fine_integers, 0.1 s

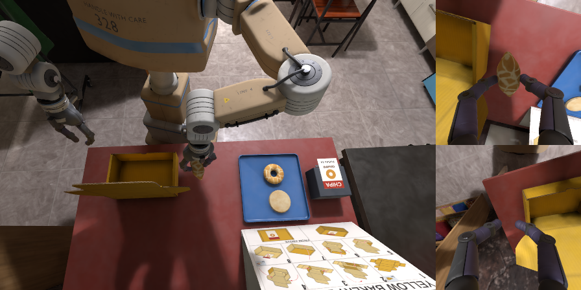R 391 -112 188, 26 0 -97, 0 100 0, 23, tips 0 -20 146, 0 19 146. L 373 258 129, 15 -4 -99, -53 84 -12, 37, tips 0 28 146, 0 -25 146. Base. Camera 550 337 800, -37 -4 -93, -22 97 5
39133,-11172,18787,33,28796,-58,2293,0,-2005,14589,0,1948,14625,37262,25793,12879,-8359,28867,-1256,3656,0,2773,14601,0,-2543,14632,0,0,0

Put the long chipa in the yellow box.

39162,-11216,18810,33,28791,-34,2317,0,-1989,14568,0,2021,14608,39548,20452,12911,-10209,28343,-371,2169,0,2297,14449,0,-1847,14470,-3,-1,2
